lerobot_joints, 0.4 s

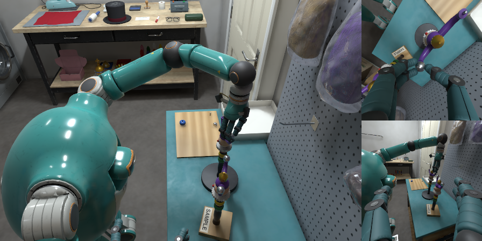R joints 15 46 62 127 -43 89 -120, 266 -306 410, 32 95 -7, 94 -31 13, 126, tips 0 -75 146, 12 74 147, -12 74 147. L joints 122 42 -79 72 -71 98 96, 528 54 328, 0 0 -100, 79 61 0, 14, tips 0 15 145, 12 -17 147, -12 -15 146. Torso joints 455. Base. Camera 323 -564 934, 4 76 -65, 100 -6 -1
{"right_j1.pos": 15.4, "right_j2.pos": 45.6, "right_j3.pos": 61.6, "right_j4.pos": 126.8, "right_j5.pos": -42.5, "right_j6.pos": 89.2, "right_j7.pos": -120.0, "right_grip.pos": 100, "right_thumb_x.pos": 0.0, "right_thumb_y.pos": -74.9, "right_thumb_z.pos": 145.6, "right_index_x.pos": 11.5, "right_index_y.pos": 73.6, "right_index_z.pos": 146.7, "right_middle_x.pos": -11.5, "right_middle_y.pos": 73.6, "right_middle_z.pos": 146.7, "left_j1.pos": 121.6, "left_j2.pos": 41.9, "left_j3.pos": -78.6, "left_j4.pos": 72.5, "left_j5.pos": -70.6, "left_j6.pos": 98.0, "left_j7.pos": 96.1, "left_grip.pos": 11, "left_thumb_x.pos": 0.0, "left_thumb_y.pos": 14.8, "left_thumb_z.pos": 145.1, "left_index_x.pos": 11.5, "left_index_y.pos": -17.1, "left_index_z.pos": 147.4, "left_middle_x.pos": -11.5, "left_middle_y.pos": -15.0, "left_middle_z.pos": 146.3, "t1.pos": 455.3, "forward.pos": 0.0, "left.pos": 0.0, "turn_left.pos": 0.0}

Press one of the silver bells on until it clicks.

{"right_j1.pos": 15.4, "right_j2.pos": 45.6, "right_j3.pos": 61.6, "right_j4.pos": 126.8, "right_j5.pos": -42.6, "right_j6.pos": 89.2, "right_j7.pos": -120.0, "right_grip.pos": 100, "right_thumb_x.pos": 0.0, "right_thumb_y.pos": -74.9, "right_thumb_z.pos": 145.6, "right_index_x.pos": 11.5, "right_index_y.pos": 73.6, "right_index_z.pos": 146.8, "right_middle_x.pos": -11.5, "right_middle_y.pos": 73.6, "right_middle_z.pos": 146.7, "left_j1.pos": 120.8, "left_j2.pos": 42.0, "left_j3.pos": -78.8, "left_j4.pos": 73.4, "left_j5.pos": -71.0, "left_j6.pos": 97.2, "left_j7.pos": 96.4, "left_grip.pos": 0, "left_thumb_x.pos": 0.0, "left_thumb_y.pos": 10.3, "left_thumb_z.pos": 143.4, "left_index_x.pos": 11.5, "left_index_y.pos": -12.4, "left_index_z.pos": 146.1, "left_middle_x.pos": -11.5, "left_middle_y.pos": -13.0, "left_middle_z.pos": 145.7, "t1.pos": 455.3, "forward.pos": 0.2, "left.pos": -0.1, "turn_left.pos": 0.0}
